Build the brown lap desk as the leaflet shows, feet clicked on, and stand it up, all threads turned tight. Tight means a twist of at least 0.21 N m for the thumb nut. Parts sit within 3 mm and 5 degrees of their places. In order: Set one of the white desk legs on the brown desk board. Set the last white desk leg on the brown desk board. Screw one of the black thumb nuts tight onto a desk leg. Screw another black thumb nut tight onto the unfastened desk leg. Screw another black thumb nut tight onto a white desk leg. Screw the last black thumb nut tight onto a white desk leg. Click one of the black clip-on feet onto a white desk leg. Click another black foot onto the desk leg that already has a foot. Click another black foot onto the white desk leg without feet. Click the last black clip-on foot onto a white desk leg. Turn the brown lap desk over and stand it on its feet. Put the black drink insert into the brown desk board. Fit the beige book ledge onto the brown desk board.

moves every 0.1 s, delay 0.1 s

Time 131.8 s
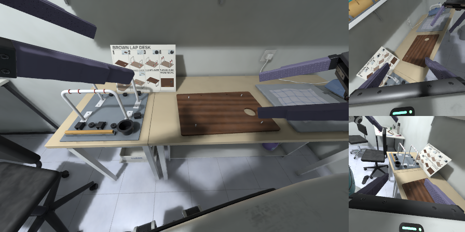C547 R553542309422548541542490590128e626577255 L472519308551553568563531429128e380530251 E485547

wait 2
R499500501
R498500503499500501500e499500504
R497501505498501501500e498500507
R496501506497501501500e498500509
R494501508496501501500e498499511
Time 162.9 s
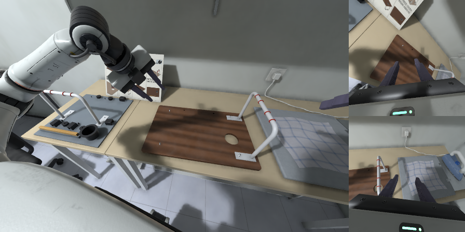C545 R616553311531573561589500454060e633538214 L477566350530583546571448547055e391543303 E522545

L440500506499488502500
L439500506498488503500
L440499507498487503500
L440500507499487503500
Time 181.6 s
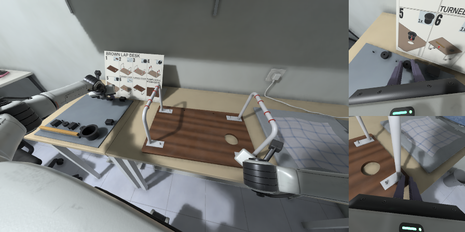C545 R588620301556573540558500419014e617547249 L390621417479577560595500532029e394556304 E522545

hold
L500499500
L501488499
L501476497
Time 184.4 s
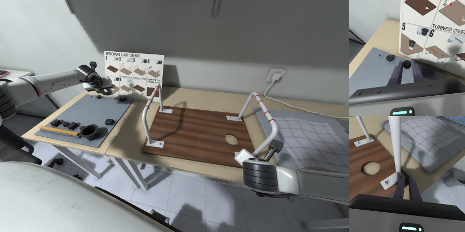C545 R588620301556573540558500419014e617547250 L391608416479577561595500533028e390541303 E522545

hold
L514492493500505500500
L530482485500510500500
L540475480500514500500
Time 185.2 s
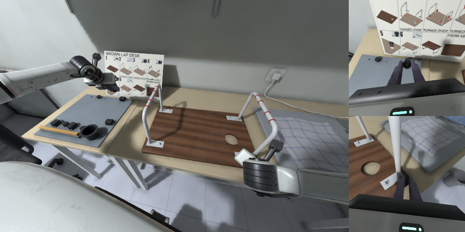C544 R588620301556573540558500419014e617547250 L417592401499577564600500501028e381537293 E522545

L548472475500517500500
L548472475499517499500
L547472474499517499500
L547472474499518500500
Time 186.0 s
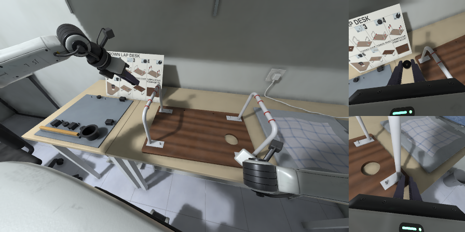C544 R588620301556573540558500419014e617547250 L459568378532576556587500450028e381533293 E522545

L552487471499518500500
L552493471499516500500
L553499472500514499500
L553506472500513499500
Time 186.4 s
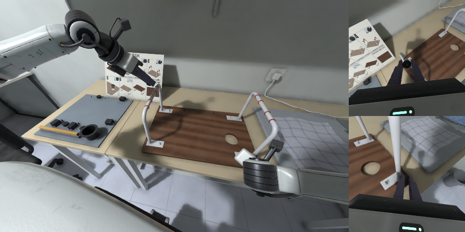C545 R588620301556573540558500419014e617546249 L482564364544577547572500431028e387531300 E522545

L552512472500512500500e519497519
L550517472499511500500e521495519
L550519473500512500500
L550521473500512499500
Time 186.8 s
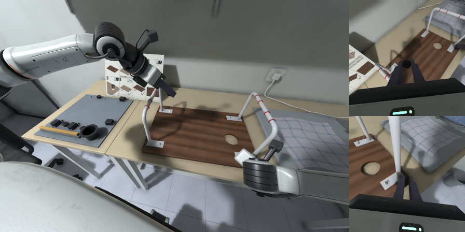C545 R588620301556573540558500419014e617547250 L501569353551577539560500420028e394530307 E522545

L549522473499512499500
L548522474500512500500
L549522474500513500500
L549523473500514500500e536506517
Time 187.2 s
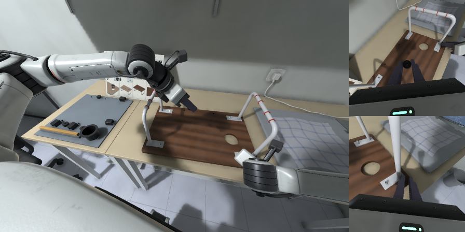C545 R588620301556573540558500419014e617547249 L523579341557577529544500410028e408532316 E522545

L548524473500514499500e539508515
L547524474500514499500e539511513
L547524474500514500500e541510511
L547525474500514500500
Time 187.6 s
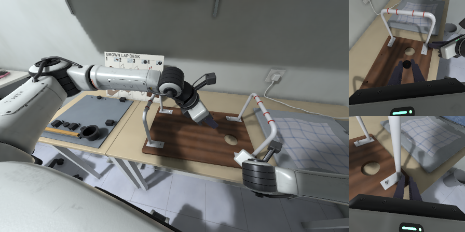C544 R588620301556573540558500419014e617547250 L547591327562577514521500402028e430537324 E522545

L548523474500514500500
L547524474500514499500
L544526475500513499500
L536527479500510500500
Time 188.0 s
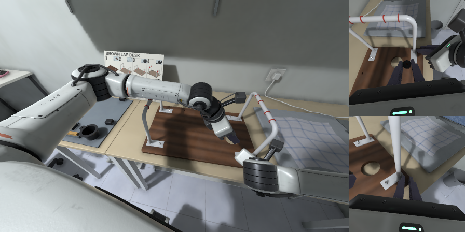C545 R588620301556573540558500419014e617546249 L568601315564577500500500400028e450544325 E522545

L527528485500507500500
L515529493500504500500e514513496
L505528498
L501517501
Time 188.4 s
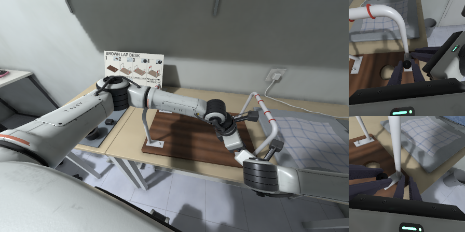C545 R588620301556573540558500419014e617546250 L576612311564576495493499400028e459550323 E522545

hold
hold
L501508503
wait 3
L501511504
L501513504502499500500
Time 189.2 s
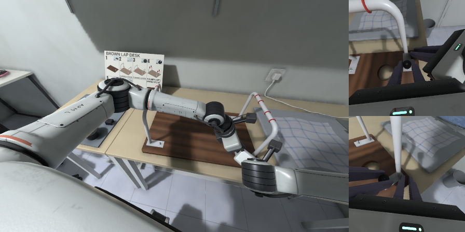C544 R588620301557572540558499419014e617547250 L576613311564576494492499400028e459550323 E522545

L501516505
L501518505503499501500
L501520506
L501523506
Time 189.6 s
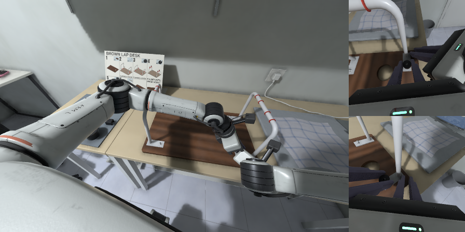C544 R588620301558571540558498419015e617547251 L576613310565576493491498400028e459551323 E522545

L501525507
L502527507
R500508500499499507500
L502525508505497502500
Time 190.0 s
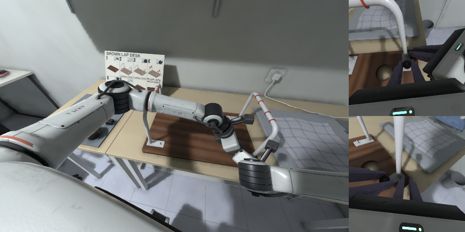C544 R589620301560570539558497418015e616547252 L576614310565575491490497401028e459552323 E522545

hold
hold
L503521508
L503517508
L503513508
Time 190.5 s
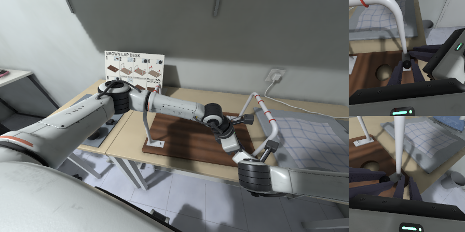C544 R589620301560570539558497419015e616547252 L576614310565576492491497400028e459552323 E522545

L503511507
R500508500 L502511506
hold
hold
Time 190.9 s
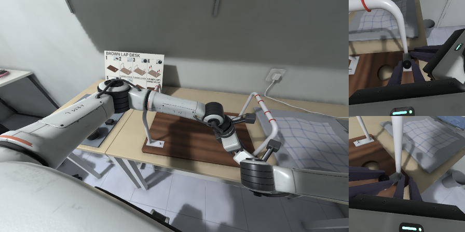C544 R588619301558571540558498419015e617547251 L576613311564576494492499400028e459551323 E522545

hold
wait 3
L502518505504498501500
L502523506
L501526506
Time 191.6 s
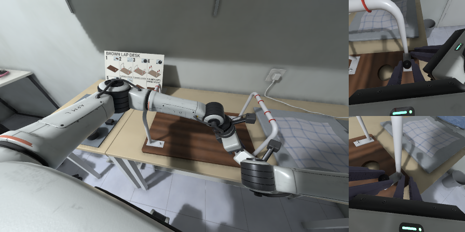C544 R588620301558571540558498419015e617547251 L576613311565576494492499400028e459551323 E522545

L501528507504497502500
L502530508505497502500
L502531509
L502531509
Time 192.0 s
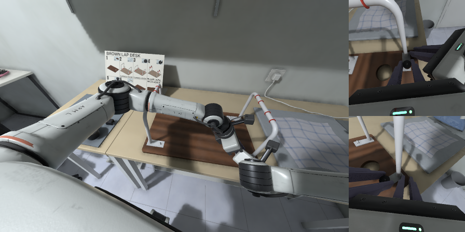C544 R589620301559570540558497419015e617547252 L576614310565575492491497400028e459552323 E522545

hold
hold
hold
L501520507
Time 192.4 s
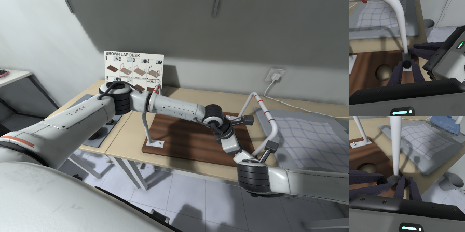C544 R591619301563567540557495418014e616548252 L576616311565576493492497400028e459552323 E522545

R490509499 L501516506
L501511506
L502508505
L502508504
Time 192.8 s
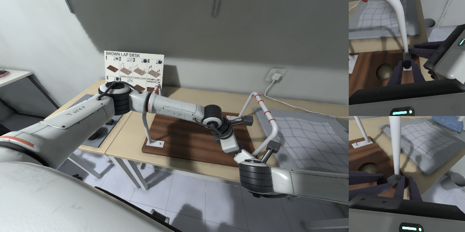C544 R590619301560569540557498418014e616547251 L575616311565576494492499400028e458552323 E522545

hold
hold
hold
hold
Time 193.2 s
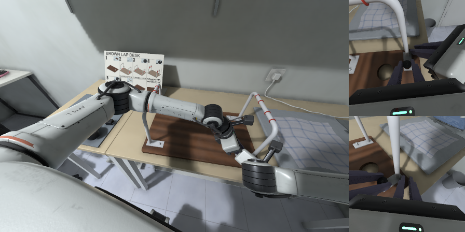C544 R590619301558570541558499418014e617547250 L575615311565576495492500400028e458552323 E522545

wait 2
L502511503
L503512503504497503500
L503515503
L502517503
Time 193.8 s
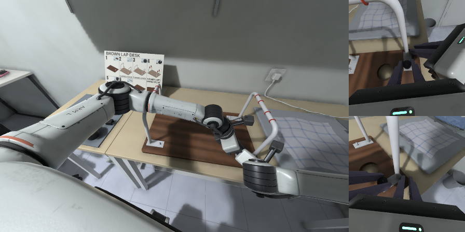C544 R590620301558571541558500419014e618547250 L576615311565576495492500400028e459552323 E522545

L501520503
L502522504
hold
L502521505
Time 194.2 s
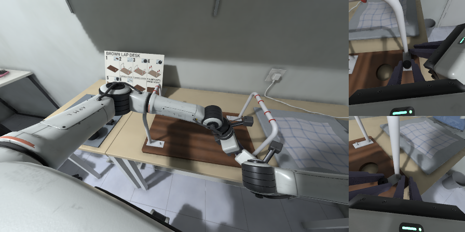C544 R590620301559569541558499418014e617547250 L576616311565576494492499400028e459553323 E522545

hold
hold
L502514504
L502510504e508497499
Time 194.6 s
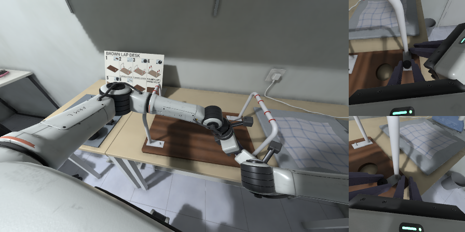C544 R591619301560569541558498418014e617547250 L576617311565576494492499400028e459553322 E522545

L502507503
L503505503
L503506503
L503507502
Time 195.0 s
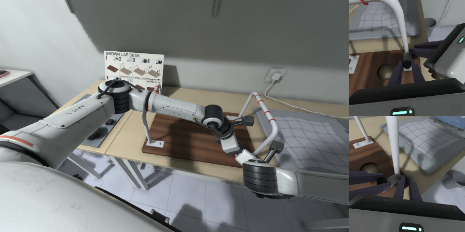C544 R590620301558571541558500419014e618547249 L575615311565576495492501400028e458551323 E522545

hold
hold
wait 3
L502510501502497503500
L502511500
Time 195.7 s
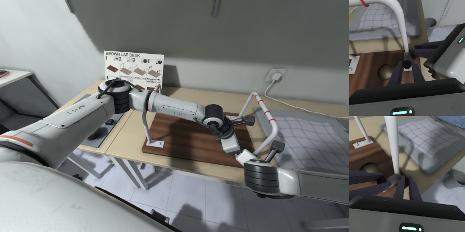C544 R590620301557571541558500419014e618547249 L576615311564576495492500400028e459551323 E522545

L502513501
L502515501
L502518502
L502520503
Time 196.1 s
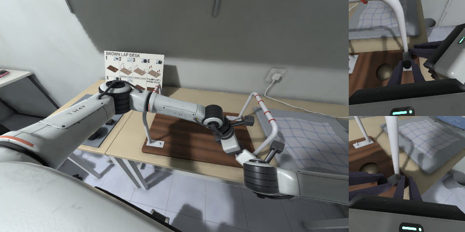C544 R590620301558570541558500419014e618547249 L576616311564576494492498400028e459552323 E522545

hold
hold
L502515504
L502511504
L502507503
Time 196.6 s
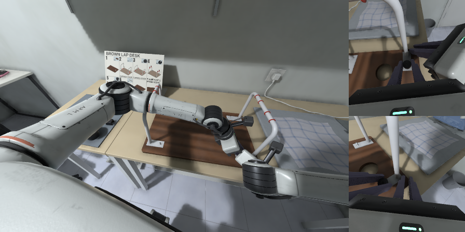C544 R590620301558570541558499419014e618547250 L575616311564576494492499400028e459552323 E522545

L503503503
L503504502
hold
hold
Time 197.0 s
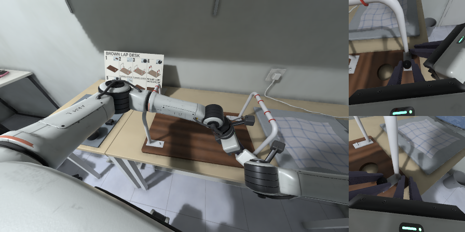C545 R590620301557571541558500419014e618547249 L575615311564577495493500400028e458551323 E522545

hold
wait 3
R507499490498500502500
R522490483500500500500
R531483482500498500500
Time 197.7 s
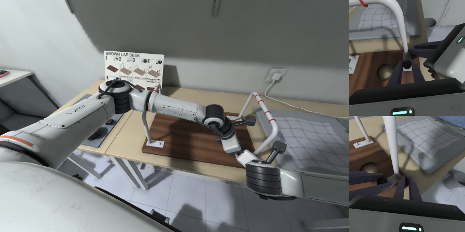C545 R593619298557571541559500419014e622545243 L575616311563578497494501400028e460551322 E522545

R528485487500496501500e521481461
R517493493 L501499501500499500500
hold
hold
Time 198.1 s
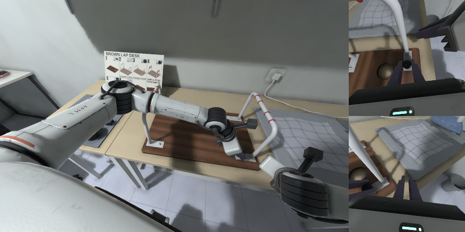C545 R602614294555571544562501421014e628540232 L576617311562578499495502400028e460551322 E522545

hold
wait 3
R501501500
hold
hold
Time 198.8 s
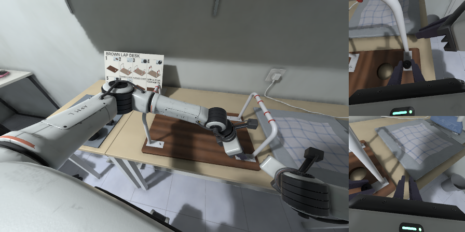C545 R602615294555571543562500421014e628540232 L576617311562579499495502400028e461551322 E522545

hold
R507498505499492500540
R514496510499485500540
R517495511500482500540
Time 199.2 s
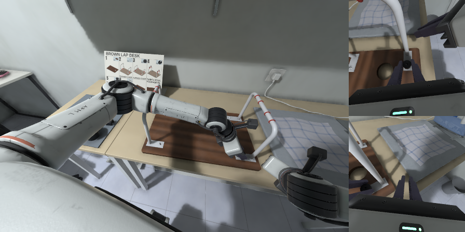C545 R605614296550572549570500429014e630538225 L576617311562579499495502400028e461551322 E522545

R516495512500482500540
R516495513500482500540
R516495514500482500528
R516496513499482500500
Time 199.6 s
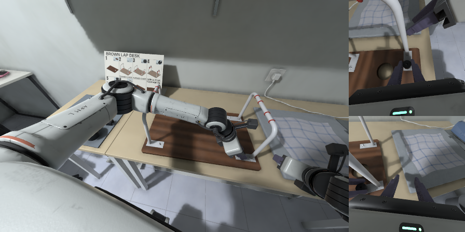C545 R611612301537572559585499447058e633536211 L576617311562579499495502400028e461551322 E522545

R515496512499482500500
R514496512500482500500
R513496512500482500500
R510496512500482500500
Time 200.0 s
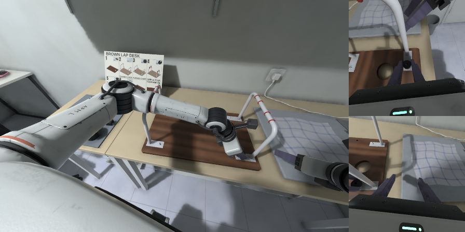C545 R619610307517573567597499476080e634535197 L576617311562579499495502400028e460551322 E522545

R508497512500482500500
R506498512500482500500e500501499
R504498513500482500500e500501504
R502499512499482499500
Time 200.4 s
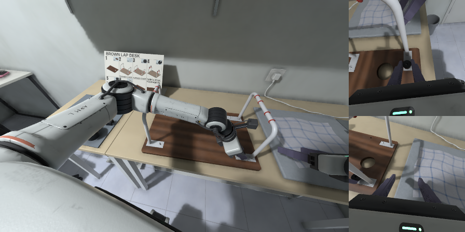C545 R621608313498573569600499503080e634534196 L576617311562579499495502400028e460551322 E522545

R499499513499482499500
R496500513500482500500
R494501514500482500500
R491502514499482500500
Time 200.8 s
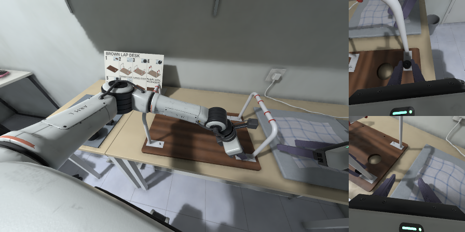C545 R620608319481573565596499530080e634534203 L576617311562579499495502400028e460551322 E522545

R487503515500482500500
R484504515500482499500
R481505515500482499500
R479505515500483500500
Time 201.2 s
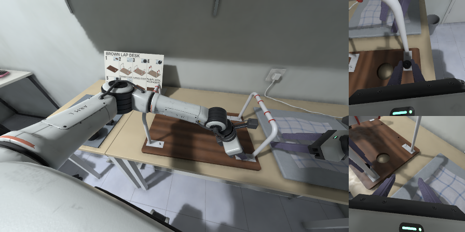C545 R613609325464574557584499555080e633537215 L576617311562579499495502400028e461551322 E522545

R477506514499483500500
R477505514499482500500
R479505513500482500500
R481505511500483499500
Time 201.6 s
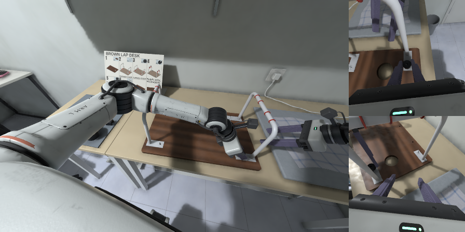C545 R603612331449574544566500575080e629542229 L576617311562579499495502400028e461551322 E522545

R483504509500483499500
R484503508500483500500
R486503508499484500500
R486500509499489500500
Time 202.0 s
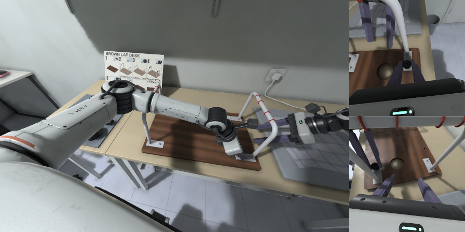C545 R596613335440574529544500590080e621545244 L576617311562579499495502400028e460551322 E522545

R486500510
R487508509
R488517507
R494516504
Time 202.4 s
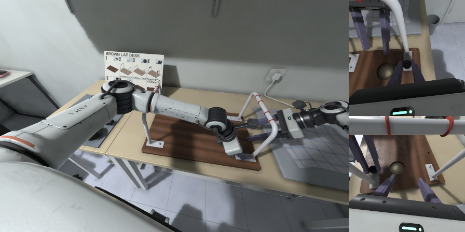C545 R590616339439574527541501591080e617548249 L576617311562579499495502400028e461551322 E522545

R498510501
R500507500
R501506500
R501507500
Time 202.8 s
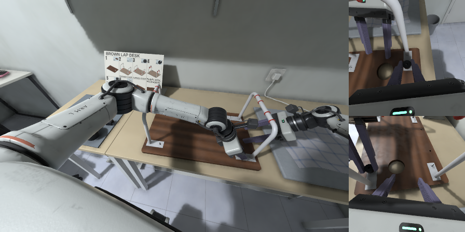C545 R590620339439574527541500591080e616550250 L576617311562579499495502400028e461551322 E522545

R500507500e498500503
R500508500
hold
hold
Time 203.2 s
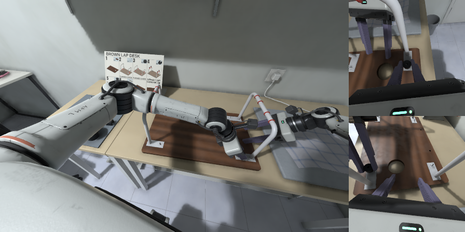C544 R590620339438574528541500591080e616550251 L576617311562578499495502400028e461551322 E522545

L500498500498502498500
L499495500497503496500
hold
L500500501
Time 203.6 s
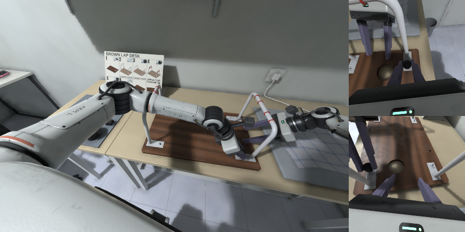C545 R590620339438574528541500591080e616550251 L575616311565576495493500400028e458552322 E522545

L501504501
L501506501
L500507501
L500507500
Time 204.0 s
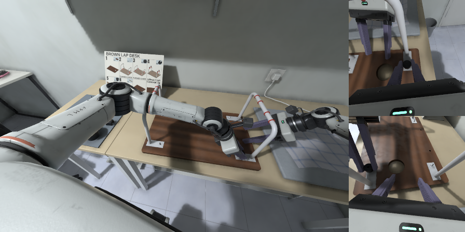C545 R590620339438574528541500591080e616550251 L576618311565576495493500400028e458553322 E522545

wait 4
L500502500500500500510
L500502500500500500504
hold
hold
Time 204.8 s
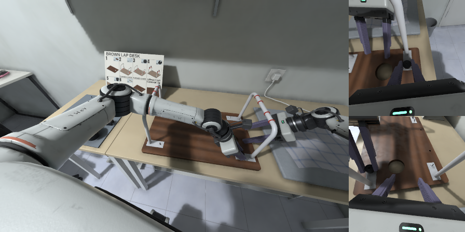C545 R590620339438574528541500591080e616550251 L575619311565576496493500400028e458554322 E522545

hold
L501500501
L496499500
L487497498
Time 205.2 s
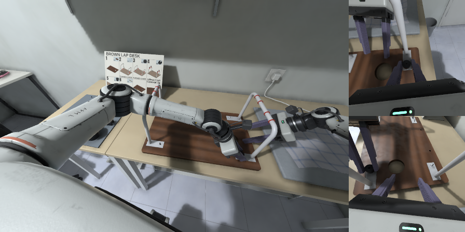C545 R590620339438574528541500591080e616550251 L575619311565576496493500400033e458554322 E522545

L494498497
L517499495
L527500497
L519500504
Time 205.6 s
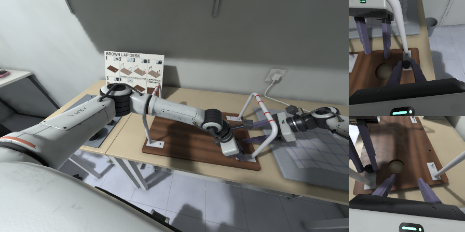C545 R590620339438574528541500591080e616549250 L578618310565576496493501400033e461554321 E522545

L497500508
L475501508
L472501503
R500508499 L484501497
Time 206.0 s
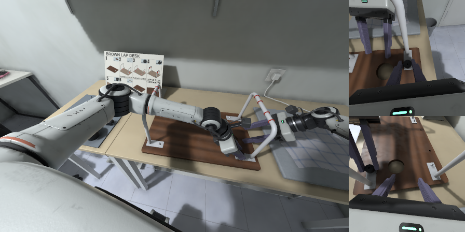C545 R590620340438574528541500591080e616550251 L572618312565576495493500400032e455554323 E522545

L505501493e506497500
L526501493
L529501498
L517501503
